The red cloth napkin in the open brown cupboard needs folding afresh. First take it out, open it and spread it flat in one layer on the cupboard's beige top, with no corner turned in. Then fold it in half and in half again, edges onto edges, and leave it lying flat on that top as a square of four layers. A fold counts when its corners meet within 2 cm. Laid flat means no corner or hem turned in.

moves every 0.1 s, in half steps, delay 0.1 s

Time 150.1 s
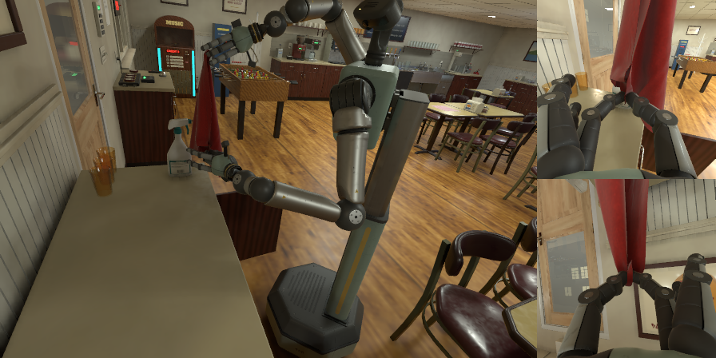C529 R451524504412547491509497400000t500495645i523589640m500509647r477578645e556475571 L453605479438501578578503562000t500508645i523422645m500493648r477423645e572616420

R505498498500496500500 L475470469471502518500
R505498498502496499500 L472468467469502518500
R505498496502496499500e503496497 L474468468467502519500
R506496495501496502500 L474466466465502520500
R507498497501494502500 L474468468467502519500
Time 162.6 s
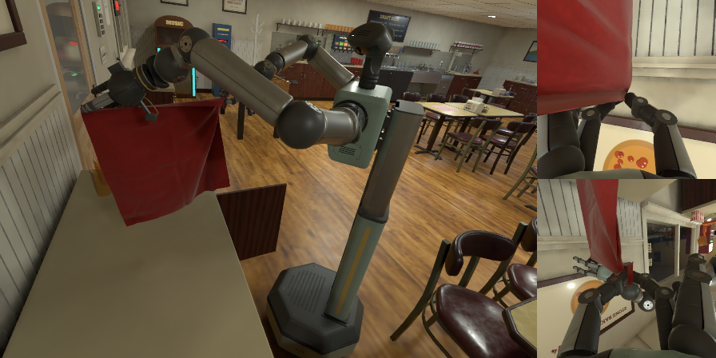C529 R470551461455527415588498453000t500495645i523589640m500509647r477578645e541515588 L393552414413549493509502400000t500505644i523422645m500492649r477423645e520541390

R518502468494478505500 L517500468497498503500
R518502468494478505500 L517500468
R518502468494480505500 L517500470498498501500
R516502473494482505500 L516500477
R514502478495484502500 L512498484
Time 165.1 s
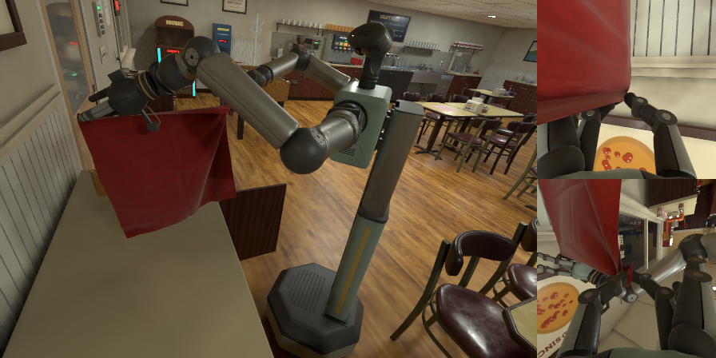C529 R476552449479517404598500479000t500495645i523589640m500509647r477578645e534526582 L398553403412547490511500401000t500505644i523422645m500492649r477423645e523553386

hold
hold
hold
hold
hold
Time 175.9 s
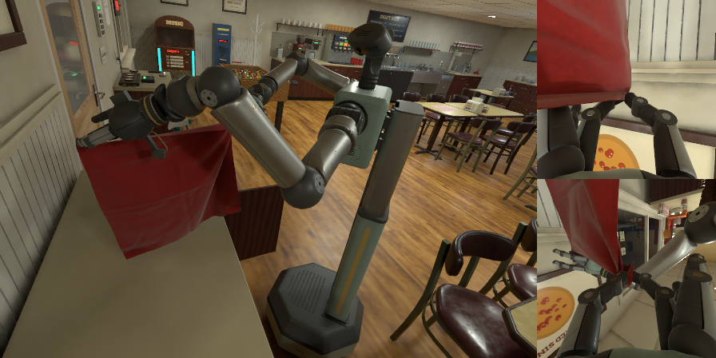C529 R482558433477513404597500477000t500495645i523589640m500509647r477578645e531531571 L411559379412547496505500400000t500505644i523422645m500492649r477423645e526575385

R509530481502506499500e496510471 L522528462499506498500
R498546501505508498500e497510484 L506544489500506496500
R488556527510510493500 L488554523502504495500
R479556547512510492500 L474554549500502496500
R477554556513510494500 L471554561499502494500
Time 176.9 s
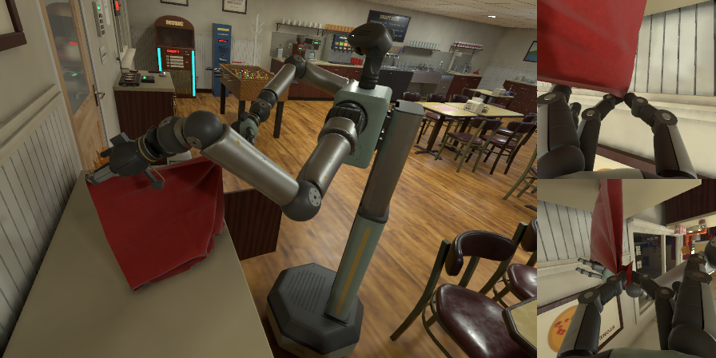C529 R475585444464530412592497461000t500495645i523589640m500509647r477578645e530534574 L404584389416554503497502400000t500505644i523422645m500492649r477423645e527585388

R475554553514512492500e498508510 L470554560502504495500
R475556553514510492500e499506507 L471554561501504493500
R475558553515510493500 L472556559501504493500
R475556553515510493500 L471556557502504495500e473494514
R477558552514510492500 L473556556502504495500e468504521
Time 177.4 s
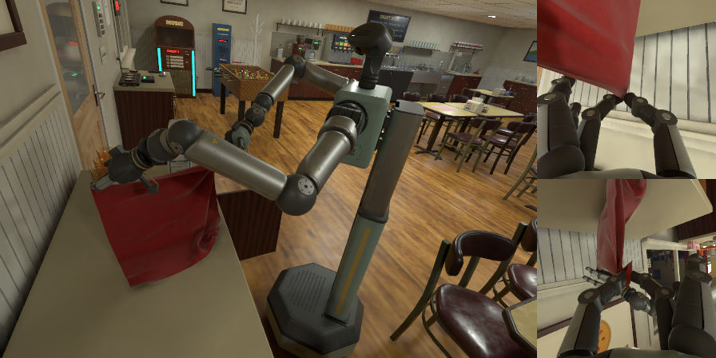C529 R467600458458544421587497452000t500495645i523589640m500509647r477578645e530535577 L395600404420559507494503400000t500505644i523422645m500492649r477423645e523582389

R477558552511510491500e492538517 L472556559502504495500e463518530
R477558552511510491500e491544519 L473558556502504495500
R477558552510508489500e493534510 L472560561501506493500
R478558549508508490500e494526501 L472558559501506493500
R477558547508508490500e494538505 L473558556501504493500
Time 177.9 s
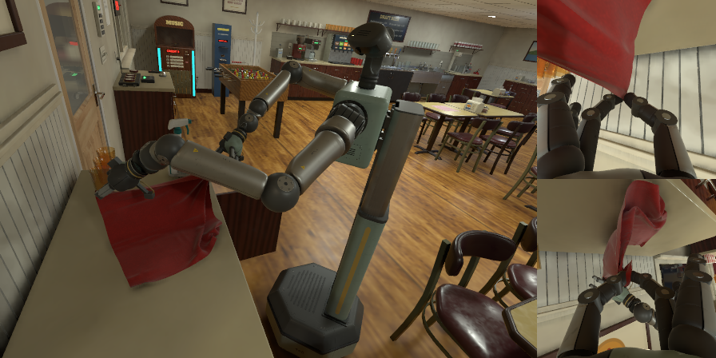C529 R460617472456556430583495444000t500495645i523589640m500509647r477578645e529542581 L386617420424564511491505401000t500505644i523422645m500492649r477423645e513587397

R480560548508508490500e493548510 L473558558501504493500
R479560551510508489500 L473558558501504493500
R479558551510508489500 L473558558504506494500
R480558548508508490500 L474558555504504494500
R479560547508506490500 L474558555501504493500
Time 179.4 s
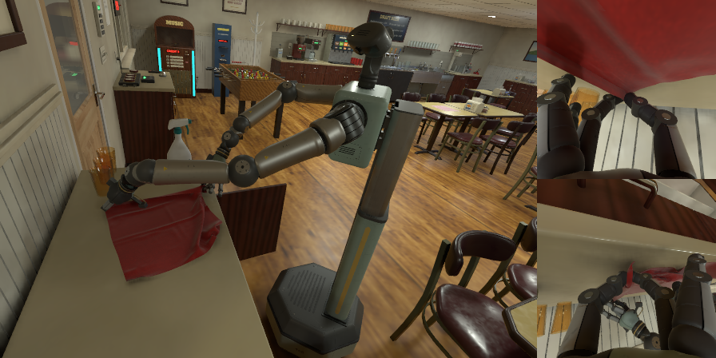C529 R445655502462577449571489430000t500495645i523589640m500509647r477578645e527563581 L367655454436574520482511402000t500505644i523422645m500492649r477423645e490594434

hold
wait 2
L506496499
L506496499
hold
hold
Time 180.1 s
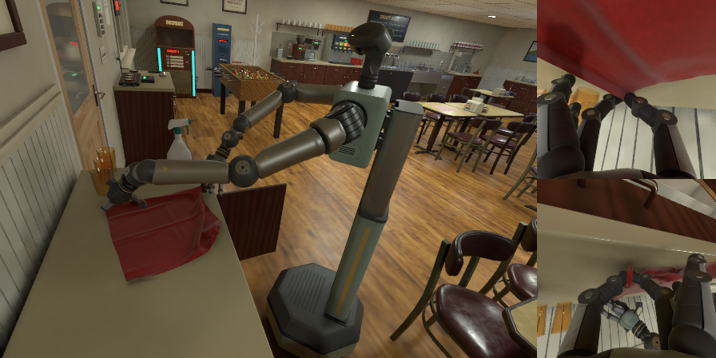C529 R445655502462577449571489430000t500495645i523589640m500509647r477578645e527564581 L368655454436574520482511402000t500505644i523422645m500492649r477423645e490594434

Lt500477486i500498499m500542469r500497499
Lt500492494i500489494m500523485r500489494
Lt500509500i500483490m500498496r500484491
Lt500516502i500481488m500489498r500482489
Lt500519503i500483489m500488498r500484489
Lm500488500
Lt500506501m500495500r500494495
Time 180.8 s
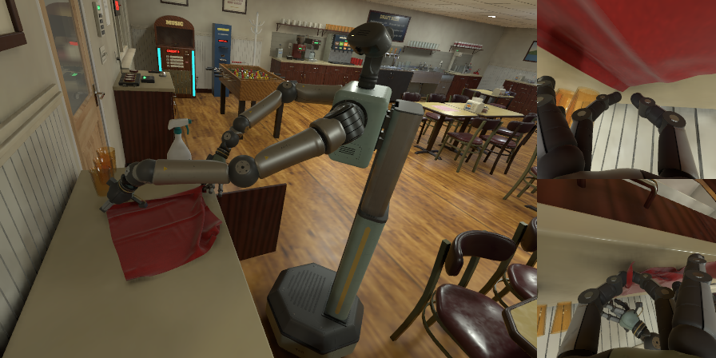C529 R445655502462577449571490430000t500495645i523589640m500509647r477578645e527563581 L368655454436574520482511402018t500518645i523401632m500483646r477402633e490594434

Lt500501500m500499500
hold
hold
hold
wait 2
L514476496
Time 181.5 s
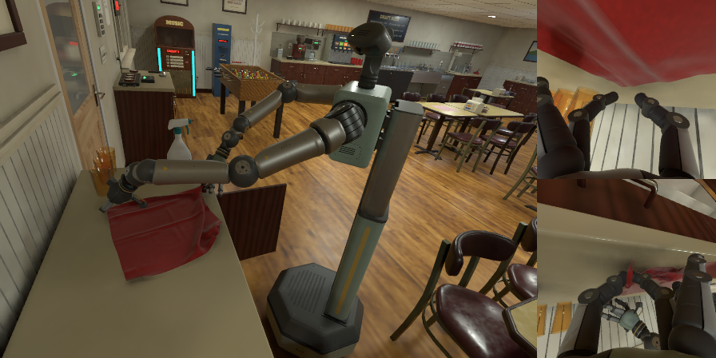C529 R445655502462577449571489430000t500495645i523589640m500509647r477578645e527563581 L368655454436574520482511402024t500521645i523398629m500480646r477398630e490594434

L526454490
L543434483499502498500
L559430480499502494500
L579442476499502487500
L593464473496504482500
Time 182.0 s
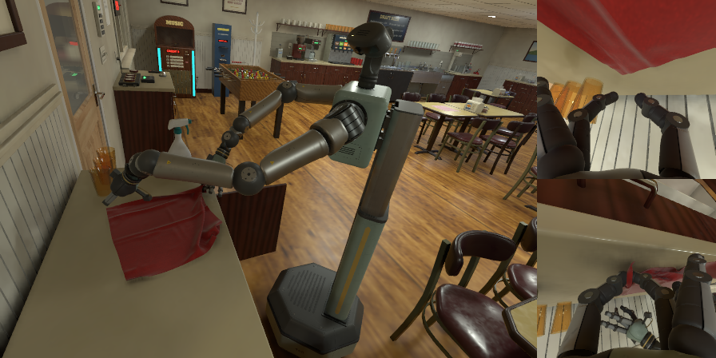C529 R445655502462577449571489430000t500495645i523589640m500509647r477578645e527563581 L375643451438576520482511402024t500521645i523398629m500480646r477398630e495595423

L601474472495506480500
L601478472495506478500
L603478471495504478500e523472453
L603478471495504478500e527452442
L603478471495504478500e529434439
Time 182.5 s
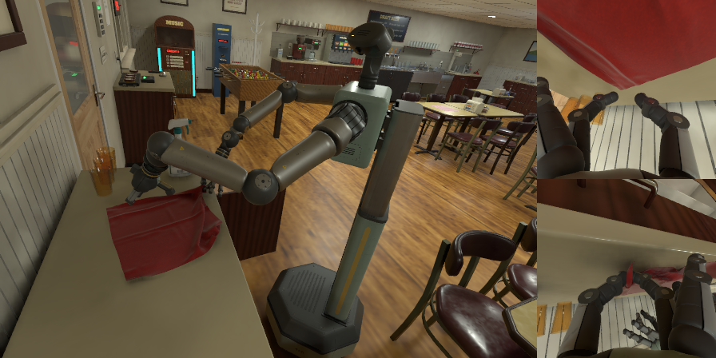C529 R445655502462577449571489430000t500495645i523589640m500509647r477578645e527564581 L401636443452585519480510402024t500521645i523398629m500480646r477398630e504591408

L603478471495504478500e533426441
L604480473495504478500e535424447
R503498501 L603480471496504477500e535428456
Re501508497 L603480471496504477500e536438464
L603480471496506477500e538438468
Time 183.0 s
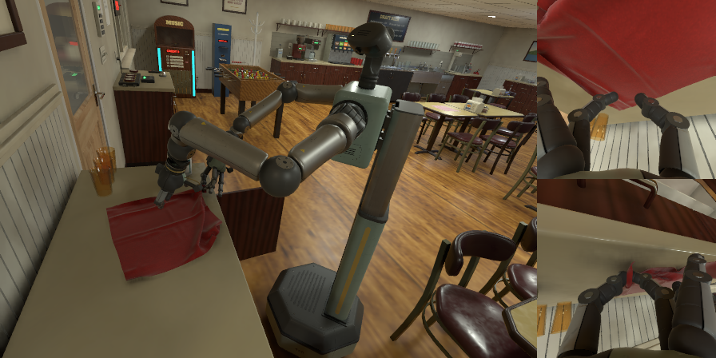C529 R445655502462577449571489430000t500495645i523589640m500509647r477578645e527564581 L428631436469594515478509403024t500521645i523398629m500480646r477398629e514571392

L603480471495506478500
L601476472495504480500
L600478473497502479500e547406483
L593480473495504480500e542396496
L572484481497504484500e530418504
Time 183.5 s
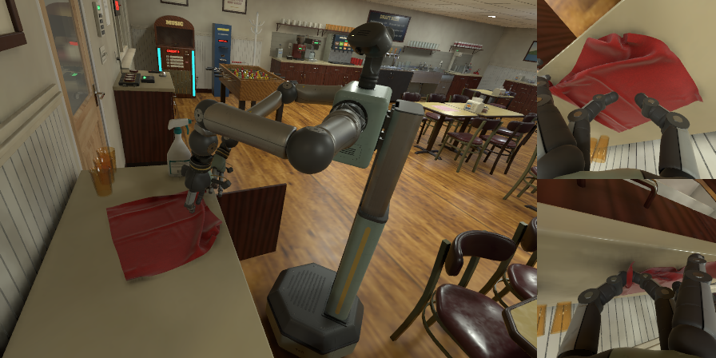C529 R445655502462577449571489430000t500495645i523589640m500509647r477578645e527564581 L455626428487598512476508403023t500521645i523398629m500480646r477398629e527548384

L550488489500502489500e522444505
L528494494e510468507
hold
hold
hold
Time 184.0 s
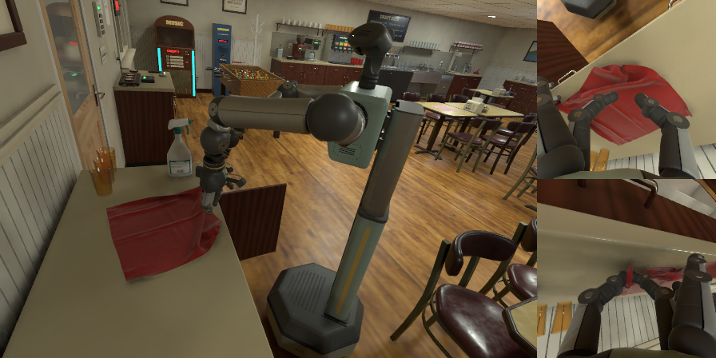C529 R445655502462577449571489430000t500495645i523589640m500509647r477578645e527564581 L466624425495599510475509404023t500521645i523398629m500480646r477398629e534533385

hold
L505502502498510501500t500501500m500499500e494492505
L505506502499520503500t500505500m500495500e493480510
L503510503500528504500t500508500m500492500
L503514503500534504500
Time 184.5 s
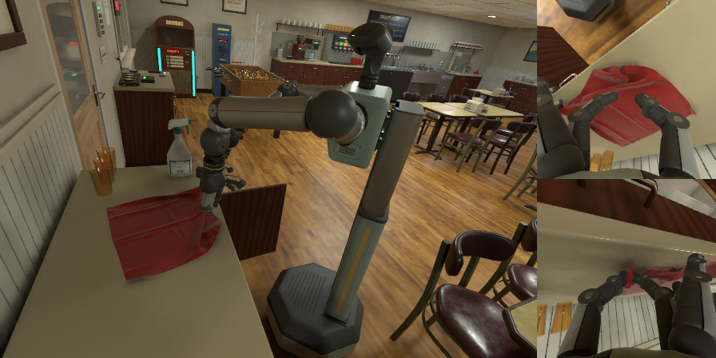C529 R445655502462577449571490430000t500495645i523589640m500509647r477578645e527564581 L466625425496599510468508406025t500522645i523398629m500479646r477398629e533531386

L505518502500538504500
L505518502500538504500
L505516502498538505500
L504516505499538507500t500501500
L506516504501538506500
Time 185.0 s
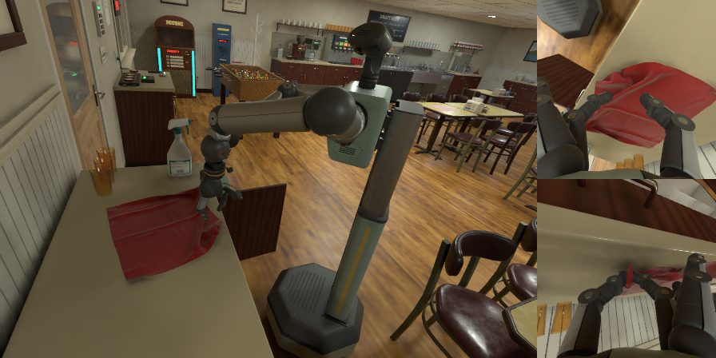C529 R445655502462577449571490430000t500495645i523589640m500509647r477578645e527564581 L466630426495599511438506422039t500529645i523398629m500473646r477398629e532531386

L505518502500540504500
L505518502500540504500
L503516503500538504500
L505516502498538505500
L506516504498538505500
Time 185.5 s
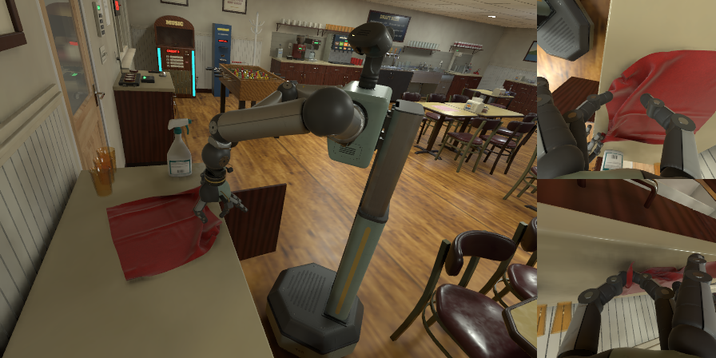C529 R445655502462577449571490430000t500495645i523589640m500509647r477578645e527564581 L467635426495599512414502449040t500529645i523398629m500473646r477398629e531531387

L506518504500538504500
L503516503501538506500
L503516503501538506500
L505514502500536504500
L505512502499528503500
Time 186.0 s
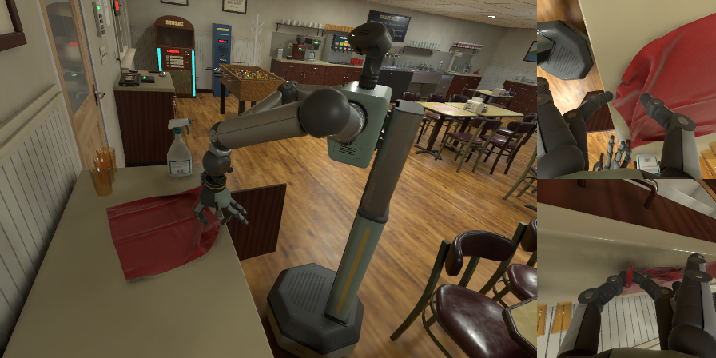C529 R445655502462577449571490430000t500495645i523589640m500509647r477578645e527564581 L467640427495599513401498483040t500529645i523398629m500473646r477398629e530532387

L503508503499518503500
L503502501499510503500
hold
hold
hold
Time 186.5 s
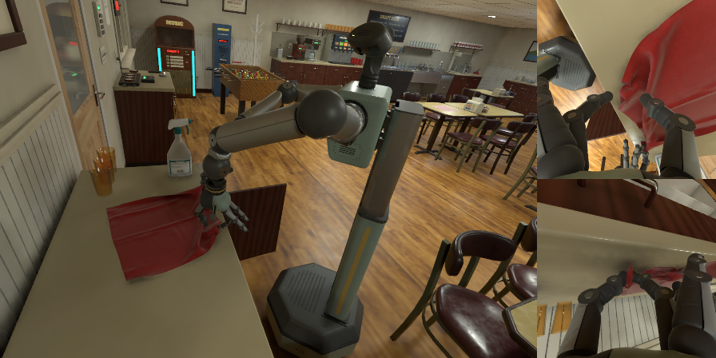C529 R445655502462577449571490430000t500495645i523589640m500509647r477578645e527564581 L468643427496599513400496499040t500529645i523398629m500473646r477398629e529533387

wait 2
L503498501
hold
L503498501
hold
L503498501
L503500501t500498500m500501500
L503510501500506500500t500497499m500505499
L503522501501512497500t500499500m500501500
L504530500501516497500t500496499m500505499r500501500
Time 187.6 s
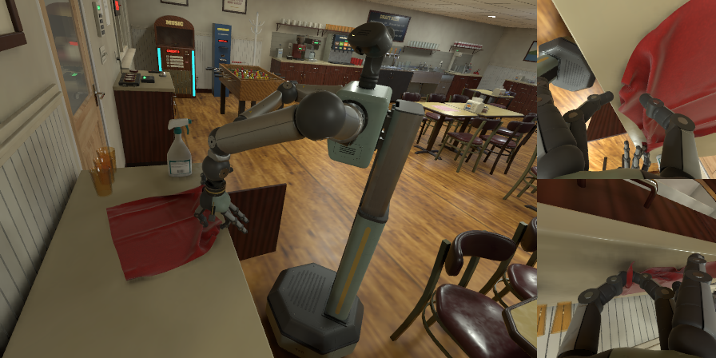C529 R445655502462577449571490430000t500495645i523589640m500509647r477578645e527564581 L467644427496599514400496502036t500528645i523398629m500475646r477398629e528533387

L504534498501516497500t500500501m500499501r500500499
L504534498499516498500r500499499e479534503
L504532500498516496500e477536504
L504528500499516498500t500501500r500499500e483540501
L502522499501512497500e491538495
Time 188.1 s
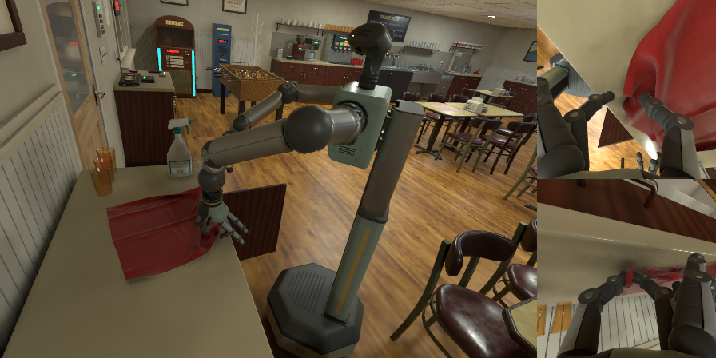C529 R445655502462577449571490430000t500495645i523589640m500509647r477578645e527564581 L468654427502599514401499517036t500528645i523398629m500475647r477397628e523541387

L503512501500508500500
L504504500
L504498500500500500500
hold
L503496501
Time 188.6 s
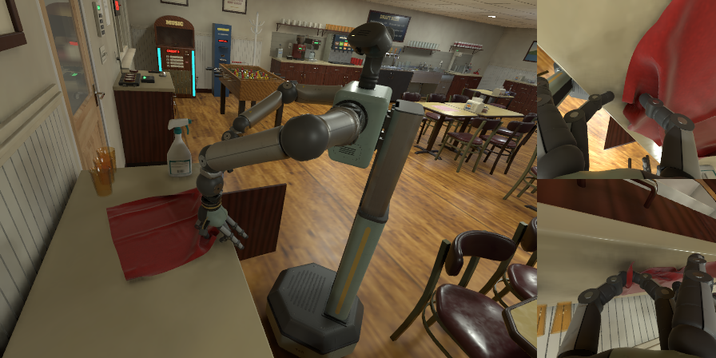C529 R445655502462577449571490430000t500495645i523589640m500509647r477578645e527564581 L468657427503599514402500522036t500528645i523398629m500474647r477397629e522545387

hold
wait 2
L503498497
L502500490
hold
L501500497
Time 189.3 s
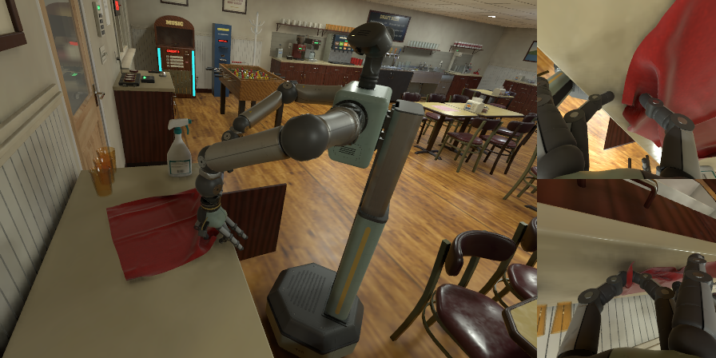C529 R445655502462577449571489430000t500495645i523589640m500509647r477578645e527564581 L467657425503599514402500521036t500528645i523398629m500474647r477397629e522546387

hold
L504500500
L504500500
L503500501
hold
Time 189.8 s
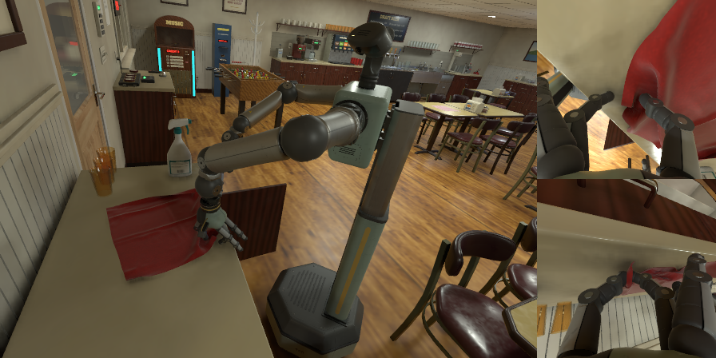C529 R445655502462577449571490430000t500495645i523589640m500509647r477578645e527564581 L467658425503599514402500522036t500528645i523398629m500474647r477397629e522546387

L504500500
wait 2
Lt500497500m500503500
Lt500495500m500505500
hold
Lt500495500m500505500
Lt500495500m500505500
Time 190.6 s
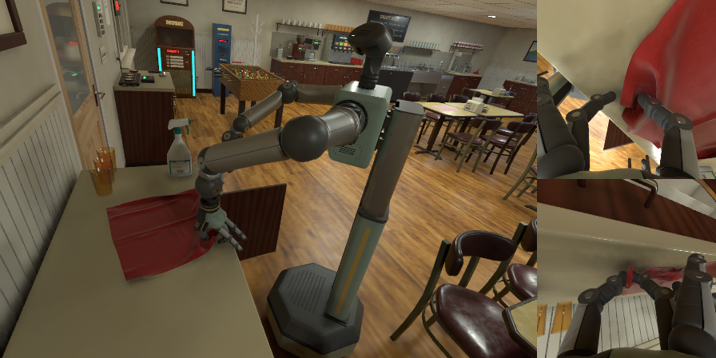C529 R445655502462577449571489430000t500495645i523589640m500509647r477578645e527564581 L467658425503599514402500522030t500525645i523398629m500478647r477397629e522546387

Lt500495500m500505500
Lt500495500m500505500
Lt500495500m500505500
Lt500495500m500505500
Lt500495500m500506500
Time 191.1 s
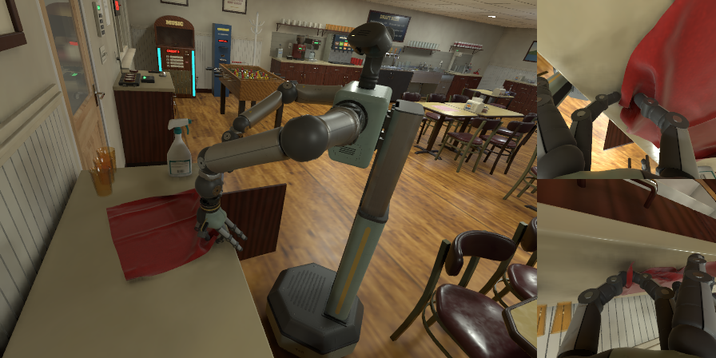C529 R445655502462577449571489430000t500495645i523589640m500509647r477578645e527564581 L467658425503599514402500522018t500520645i523398629m500484647r477397629e522546387

Lt500495500m500506500
Lt500495500m500506500
Lt500495500m500506500
Lt500495500m500506500
Lt500495500m500506500
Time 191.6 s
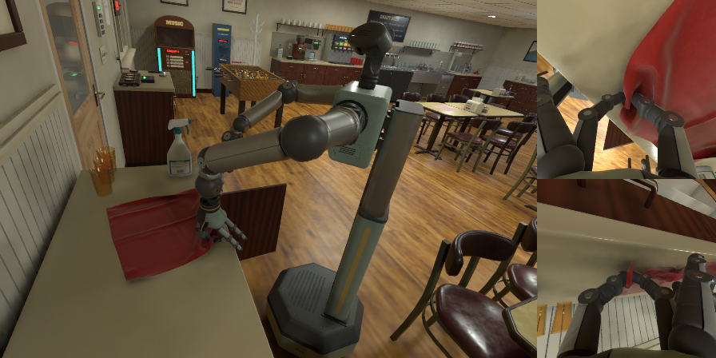C529 R445655502462577449571490430000t500495645i523589640m500509647r477578645e527564581 L467657425503599514402500522005t500515645i523398629m500492647r477397629e522546387

Lt500495500m500506500
Lt500494500
Lt500496499m500505499
Lt500488495i500501501m500517491r500501501
L506502499t500478488i500506505m500532479r500504503
L504500500t500469481m500544465r500507506
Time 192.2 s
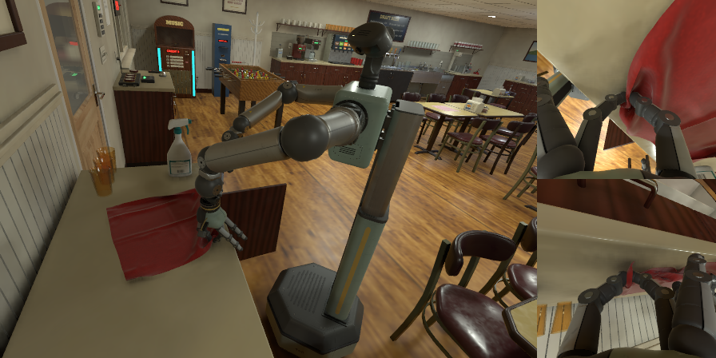C529 R445655502462577449571490430000t500495645i523589640m500509647r477578645e527564581 L467657425503599514402500522000t500512646i523398630m500495648r477398629e522546387

Li500506505r500507505
Li500506505r500506505
Li500507505r500506505
Li500507505r500507504
Li500507504r500506504
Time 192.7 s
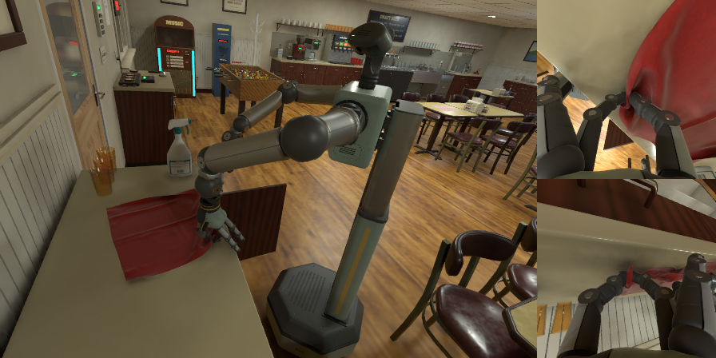C529 R445655502462577449571490430000t500495645i523589640m500509647r477578645e527564581 L467657425503599514402500521000t500512646i523408638m500496648r477407637e522546387

Li500507504r500505503
L506494499500502500500i500506504r500507504
L513482501497508499500i500507504r500506503
L519472503497514497500r500505503
L521466504496518495500t500473485i500502501m500539472r500505502
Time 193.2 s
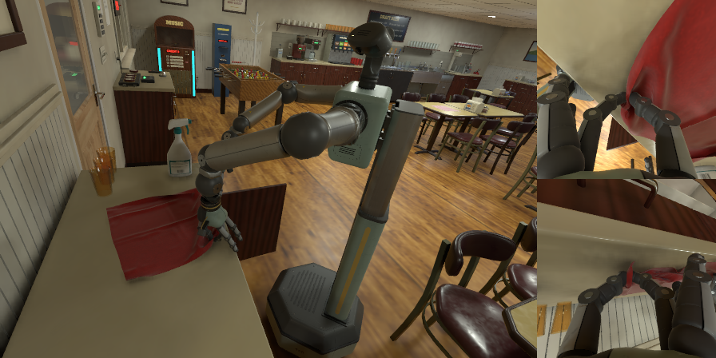C529 R445655502462577449571490430000t500495645i523589640m500509647r477578645e527564581 L468655425504599513403501525000t500512646i523417643m500496648r477417643e522544387

L522468501496520495500t500479489i500503501m500532480r500506503
L524472500498518496500t500484493i500503501m500525487r500504502
L528478503498520496500i500502501r500504501
L530486504498522496500i500502501m500525486r500502500
L535492504499522498500
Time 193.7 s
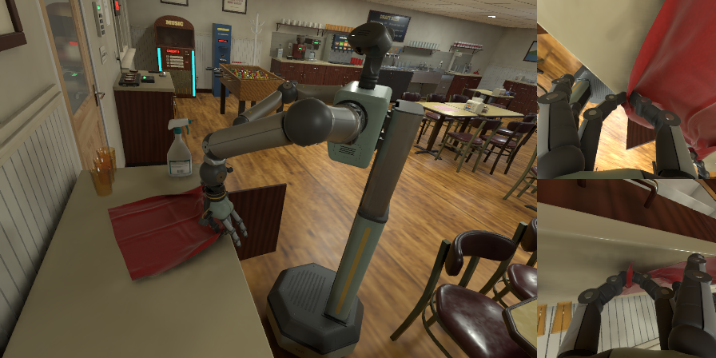C529 R445655502462577449571490430000t500495645i523589640m500509647r477578645e527564581 L474649426510599509410505543000t500512646i523421645m500496648r477423646e523538389

L537496503499522498500i500501500r500499500
L537498505499524498500
L537500505499524498500
L536500506500524500500
L536500506500524500500
